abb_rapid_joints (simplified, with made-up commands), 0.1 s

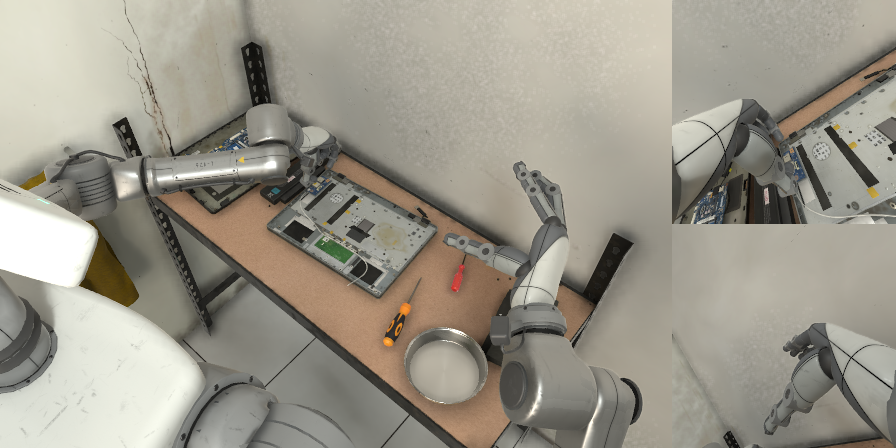R joints -11 39 31 132 -100 32 -133, 470 -319 396, 59 80 -10, 76 -51 40, 104, tips 9 -10 133, 25 112 135, 7 113 135, -11 113 131. L joints 53 29 -60 84 32 -62 51, 753 64 52, 2 -1 -100, -96 27 -2, 23, tips 15 -23 122, 17 -78 123, 7 -47 80, -11 -43 71. Torso joints 613. Camera -41 -362 951, 57 29 -77, 40 -92 -5
T_ROB_R: MoveAbsJ [-11.2,38.8,31.2,132.3,-100.1,32.4,-133.0], v10, fine, tool0;
T_ROB_R: g_MoveTo 103.7;
T_ROB_R: Set_thumb [8.8,-9.9,133.1];
T_ROB_R: Set_index [24.9,112.2,134.9];
T_ROB_R: Set_middle [6.5,112.7,135.3];
T_ROB_R: Set_ring [-11.4,113.1,131.4];
T_ROB_L: MoveAbsJ [53.3,29.0,-60.0,83.9,31.6,-61.7,50.9], v10, fine, tool0;
T_ROB_L: g_MoveTo 22.7;
T_ROB_L: Set_thumb [15.2,-23.4,122.2];
T_ROB_L: Set_index [17.0,-77.8,123.2];
T_ROB_L: Set_middle [6.7,-46.8,80.2];
T_ROB_L: Set_ring [-10.7,-43.3,71.5];
Set_torso [613.2];

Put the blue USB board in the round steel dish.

T_ROB_R: MoveAbsJ [-11.2,38.8,31.2,132.3,-100.0,32.4,-133.1], v10, fine, tool0;
T_ROB_L: MoveAbsJ [52.7,29.4,-60.0,82.6,31.6,-60.0,49.8], v150, fine, tool0;
T_ROB_L: g_MoveTo 22.6;
T_ROB_L: Set_thumb [15.1,-23.1,122.6];
T_ROB_L: Set_index [16.9,-77.4,123.3];
T_ROB_L: Set_middle [6.7,-46.8,80.9];
T_ROB_L: Set_ring [-10.7,-43.0,71.7];
